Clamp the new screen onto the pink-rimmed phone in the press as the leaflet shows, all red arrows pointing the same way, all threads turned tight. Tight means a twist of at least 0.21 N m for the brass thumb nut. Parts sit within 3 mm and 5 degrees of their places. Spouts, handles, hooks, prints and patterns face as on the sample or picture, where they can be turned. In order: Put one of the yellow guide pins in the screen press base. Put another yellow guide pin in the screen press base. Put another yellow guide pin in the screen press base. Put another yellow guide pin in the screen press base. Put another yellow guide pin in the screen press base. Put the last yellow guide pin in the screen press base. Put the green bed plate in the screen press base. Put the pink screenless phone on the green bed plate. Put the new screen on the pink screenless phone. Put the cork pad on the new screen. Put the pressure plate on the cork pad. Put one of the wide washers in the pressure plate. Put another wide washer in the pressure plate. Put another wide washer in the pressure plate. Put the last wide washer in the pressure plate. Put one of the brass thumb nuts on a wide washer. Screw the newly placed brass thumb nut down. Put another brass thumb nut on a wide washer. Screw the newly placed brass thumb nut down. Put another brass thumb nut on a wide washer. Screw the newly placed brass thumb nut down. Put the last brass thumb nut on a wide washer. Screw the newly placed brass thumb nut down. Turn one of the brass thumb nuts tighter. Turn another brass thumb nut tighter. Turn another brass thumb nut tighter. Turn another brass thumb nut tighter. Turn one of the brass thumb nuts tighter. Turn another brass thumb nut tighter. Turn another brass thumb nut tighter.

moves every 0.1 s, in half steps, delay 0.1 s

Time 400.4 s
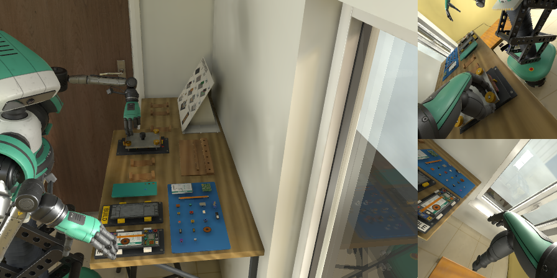C529 R433683430500600499599500513096t515488623i521606624m504606625r487607622l472604602e360701417 L415714650501600500493500600027t515474624i523429626m506434624r490457556l478459551e337654656

Li500501500r500500504
Lr500500504l500500503
Lt500499500r500500502l500500502
Lr500500502l500500502
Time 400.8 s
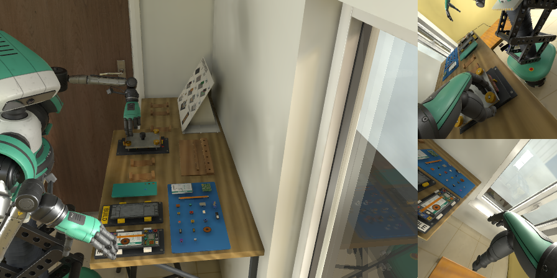C529 R433683430500600499599500513096t515488623i521606624m504606625r487607622l472604602e360701417 L415714650501600500493500600037t515480624i523427626m506428625r490459563l478460557e337654656

Lr500500502
L498498500500490500500
L498498500500470500500r500501501l501500501
L496498500498446500500
L496498500498426500500
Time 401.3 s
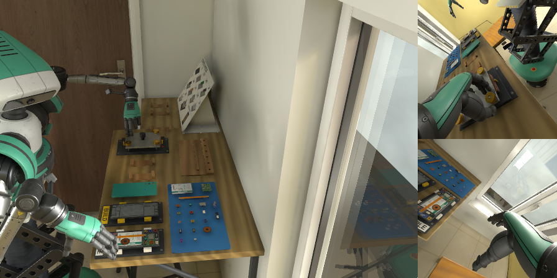C529 R434683430500600499599500513096t515488623i521606624m504606625r487607622l472604602e360701417 L415714650501600500483500599036t515479624i523427625m506428625r490459566l478461559e334653656

L498490500498434498500
L500476500500462498500
L510468500500478500500
L526470503500478500500
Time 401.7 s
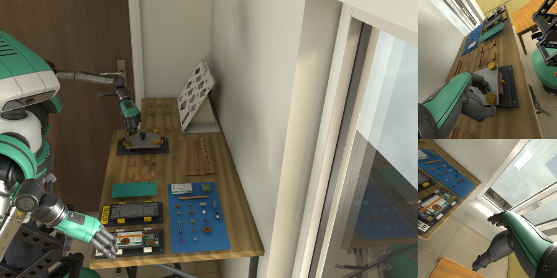C529 R433683430500600499599500513096t515488623i521606624m504606625r487607622l472604602e360701417 L415712650501600500445500584036t515479624i523427625m506428625r490460566l479461560e324646654

L538478506498470500500
L548488506498464500500
L552492506500462500500
L554496506500462500500
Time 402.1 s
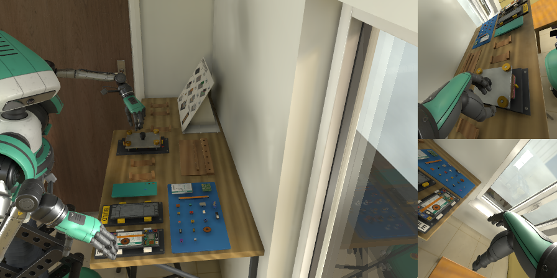C529 R433683430500600499599500513096t515488623i521606624m504606625r487607622l472604602e360701417 L422707651501600500429501570036t515479624i523427625m506428625r490460566l479461560e326646654

L554498506500462500500
L556500506500462500500
L554502506500462498500
L554504508500462498500
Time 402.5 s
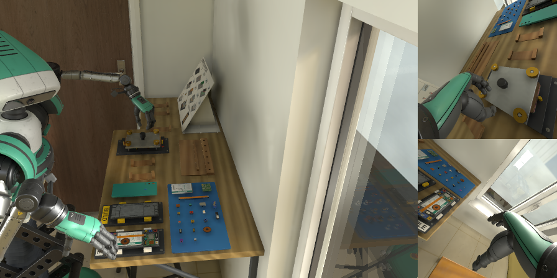C529 R433683430500600499599500513096t515488623i521606624m504606625r487607622l472604602e360701417 L434707652500600500412500548036t515479624i523427625m506428625r490460566l479461560e331649655

L548510506500464498500
L538518504500470500500
L524526503500480500500
L510530502
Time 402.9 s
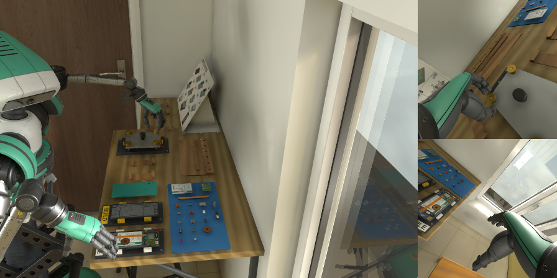C529 R433683430500600499599500513096t515488623i521606624m504606625r487607622l472604602e360701417 L443709653500600500403500525036t515479624i523427625m506428625r490460566l479461560e337653656

L502524500
L500510500
hold
hold
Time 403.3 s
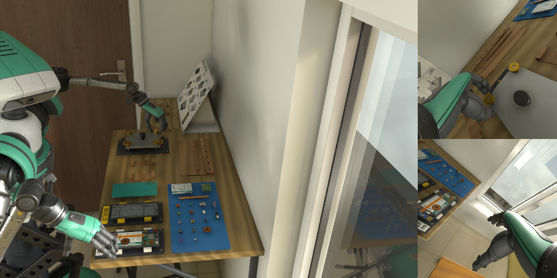C529 R433683430500600499599500513096t515488623i521606624m504606625r487607622l472604602e360701417 L445714653500600500402500521036t515479624i523427625m506428625r490460566l479461560e338654656

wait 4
L500502500t500495500i500505500m500505500
hold
L502502500t500495500i500505500m501505500
Lt500496500i500505500m501505500
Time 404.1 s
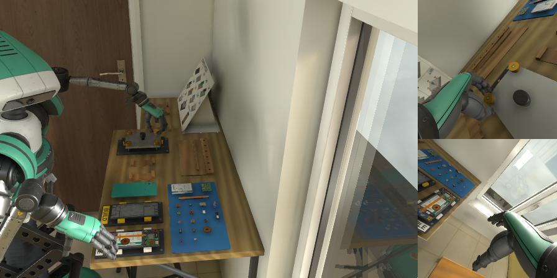C529 R433683430500600499599500513096t515488623i521606624m504606625r487607622l472604602e360701417 L445714653500600500402500521028t515475624i523432626m506432625r490460566l479461560e338654656

L500500500t500496500i500505500m500505500
Lt500496500i500505500m500505500
Lt500499500i500501500m500501500
Lt501489497i499506498m500505498r500500499l500500499
L498500500500510500500t502478492i499510496m499510495r500500497l500500497
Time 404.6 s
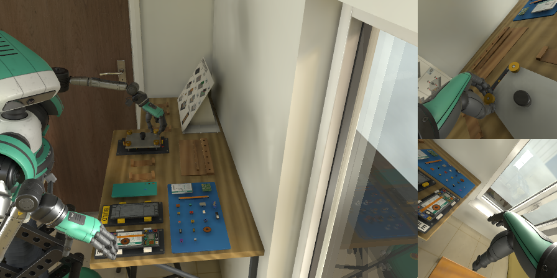C529 R433683430500600499599500513096t515488623i521606624m504606625r487607622l472604602e360701417 L445714653500600500402500521022t515472625i524435626m507435626r490460566l479461560e338654656

L500500500500524500500t503472489i498514495m499514493
L500500500500532500500r500500497
L500498500500536500500t502474490i498514495m500514494r500500497l501499498
L500498500500534500500t500474490l501499498
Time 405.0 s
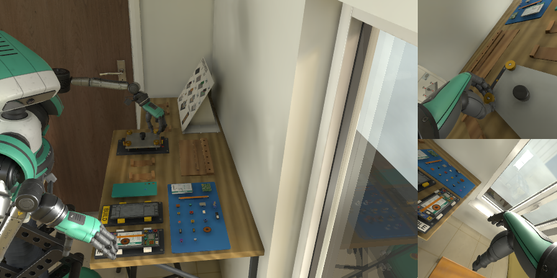C529 R433683430500600499599500513096t515488623i521606624m504606625r487607622l472604602e360701417 L445715654500600500406500534018t517469624i523436625m506436625r490460563l479461557e340656657

L500498500500530500500r500500497l501499498
L500498500500526500500t497474490r500500497l500500498
L500498500500522500500
L498500498500520500500t495474490m500512495r500499497l500500498
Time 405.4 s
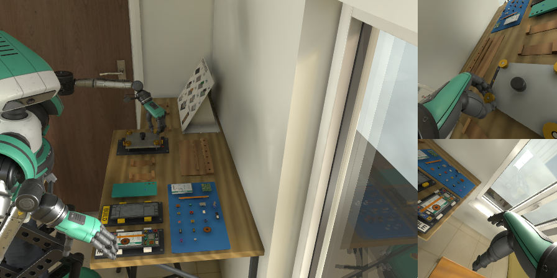C529 R434683430500600499599500513096t515488623i521606624m504606625r487607622l472604602e360701417 L445715654500600500416500554017t520469624i524437625m506437625r490460560l479460554e344659657

L498498498500518500500
L498498500500514500500
L498500500500510500500t493474490r499499499l500499499
L498500500500508500500
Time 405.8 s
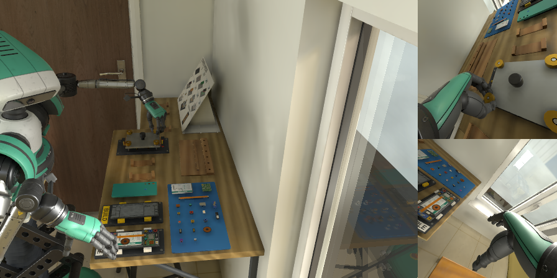C529 R434683430500600499599500513096t515488623i521606624m504606625r487607622l472604602e360701417 L445715654500600499423501564017t520469624i524437625m506437625r490459557l479460552e346660656

L498500500500508500500
L500500500500508500500t492474490i498514496r500498499l500499499
L500500500500508500500
L500500500500508500500
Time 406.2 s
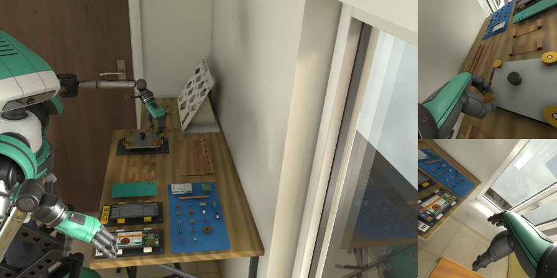C529 R434683430500600499599500513096t515488623i521606624m504606625r487607622l472604602e360701417 L445715654500600499426501568017t520469624i524437625m506437625r490458556l478458551e347661656

L500500500502508500500t491474489
L498500500502508500500
L498500500500508500500
L500500500500508500500t490474489
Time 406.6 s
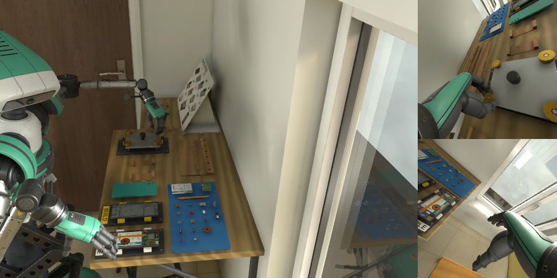C529 R433683430500600499599500513096t515488623i521606624m504606625r487607622l472604602e360701417 L445715654500600500430500571017t519469624i524437625m506437625r490457556l478458551e349662656

L500500500500508500500
L500500502500512500500
L500500502500516500500
L500500502500516500500
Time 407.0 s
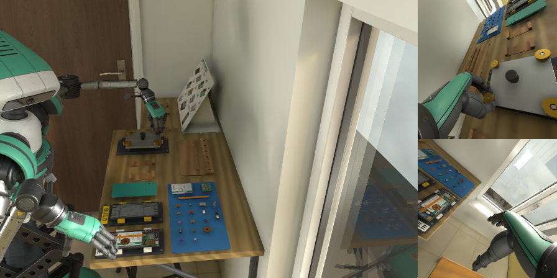C529 R433683430500600499599500513096t515488623i521606624m504606625r487607622l472604602e360701417 L445715653500600500434500575017t518469624i524437625m506437625r490457556l478458551e350663656

L500500502500512500500t490475489i498513495
L500500500500508500500
L500500502500508500500
L500500502500508500500
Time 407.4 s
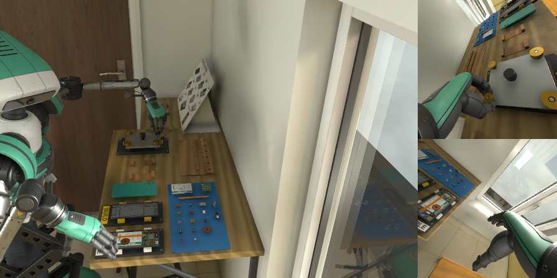C529 R433683430500600499599500513096t515488623i521606624m504606625r487607622l472604602e360701417 L445715653500600499440501580017t518469624i524437625m506437625r490457556l478458551e352664656

L500500502502508500500t489475490
L500500502502508500500
L500500500500500500500
hold
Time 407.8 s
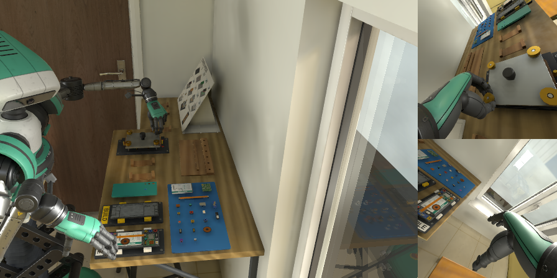C529 R433683430500600499599500513096t515488623i521606624m504606625r487607622l472604602e360701417 L445715653500600500444500583017t518469624i524437625m506437625r490457556l478458551e353664655

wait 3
Lt493479492i499510497m500510496
Lt496492498i500504499m500504499
Lt500501500i500499500m500499500
Lt499501500m500499500
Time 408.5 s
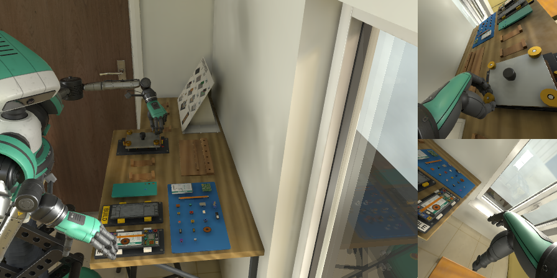C529 R433683430500600499599500513096t515488623i521606624m504606625r487607622l472604602e360701417 L445714653501600500442501582018t519470624i524437625m506436625r490457556l478458551e353664655

Lt499502500i499498500m500498500
Lt498502500i500498500m500498500
Lt498505500i500495500m500495500r500501501l500500501
Lt497507500i500493500m500493500r500502504l501502503
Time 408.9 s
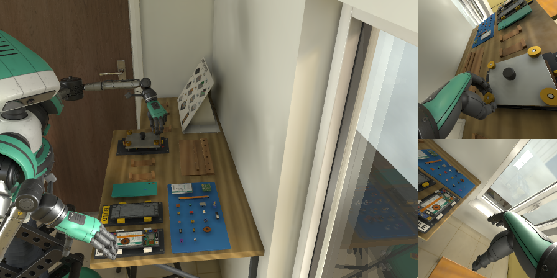C529 R433683430500600499599500513096t515488623i521606624m504606625r487607622l472604602e360701417 L445715654501600500443501582024t518473624i524434625m506434625r490457556l478458551e353664655

Li500495500m500495500r500501503l501502506
Lt498503500r500502506l500501503
Lr500501504l501502503
Lr500500504l501502503
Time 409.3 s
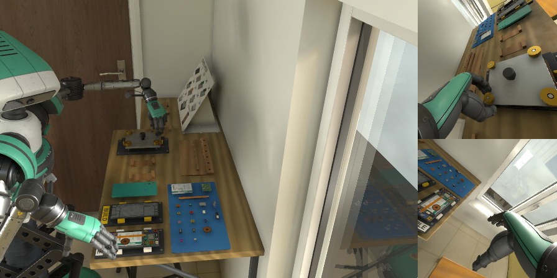C529 R433683430500600499599500513096t515488623i521606624m504606625r487607622l472604602e360701417 L445715654500600500443501582036t516479624i524428625m506428625r490459561l478460555e353664655

Lr500499503
Lr500500502l500500502
L500498500r500500502
L500484500r500501501l500499501
L500464500r500501501
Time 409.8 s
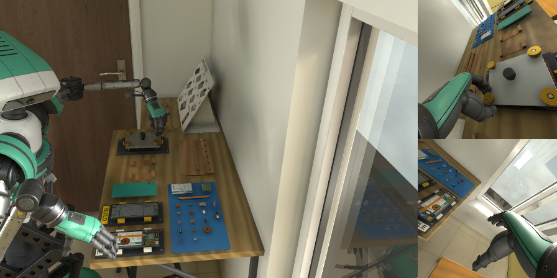C529 R433683430500600499599500513096t515488623i521606624m504606625r487607622l472604602e360701417 L445715654500600500443501582036t515479624i524428625m506428625r490459565l479461559e353664655

L498440500
L498422500
L500408500
L500400500
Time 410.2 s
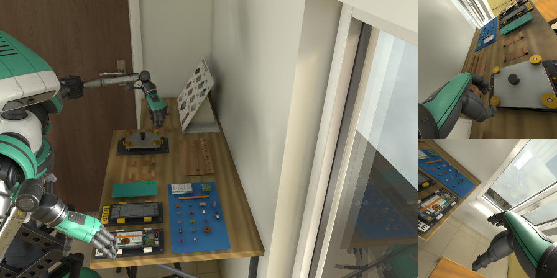C529 R433683430500600499599500513096t515488623i521606624m504606625r487607622l472604602e360701417 L445703654501600500443501582036t515479624i524428625m506428625r490460566l479461559e353662656

L500408500
L500422500
L500444500
L500462500
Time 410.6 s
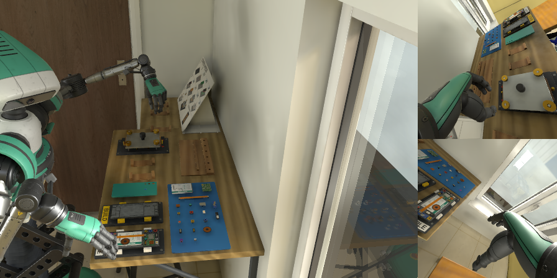C529 R433683430500600499599500513096t515488623i521606624m504606625r487607622l472604602e360701417 L445685654501600500443500582036t515479624i524428625m506428625r490460566l479461559e357660655

L500480500
hold
hold
hold
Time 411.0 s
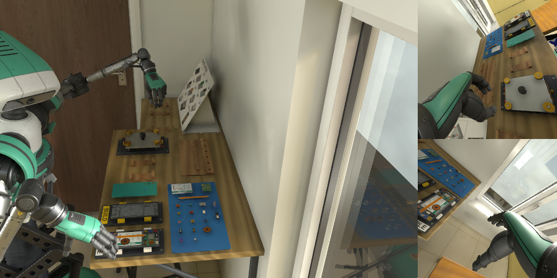C529 R433683430500600499599500513096t515488623i521606624m504606625r487607622l472604602e360701417 L445679654500600500443500582036t515479624i524428625m506428625r490460566l479461559e359660655

hold
hold
hold
hold
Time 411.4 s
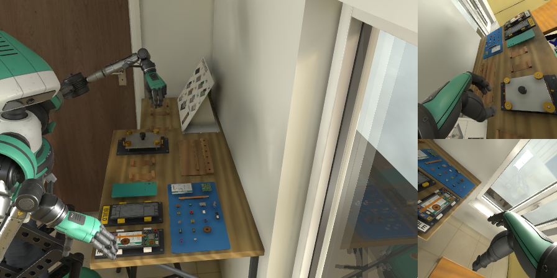C529 R433683430500600499599500513096t515488623i521606624m504606625r487607622l472604602e360701417 L445680654500600500443500582036t515479624i524428625m506428625r490460566l479461559e359660655

hold
hold
hold
hold
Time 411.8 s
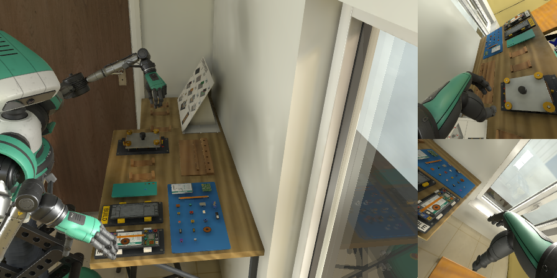C529 R433683430500600499599500513096t515488623i521606624m504606625r487607622l472604602e360701417 L445680654500600500443500582036t515479624i524428625m506428625r490460566l479461559e359660655

done
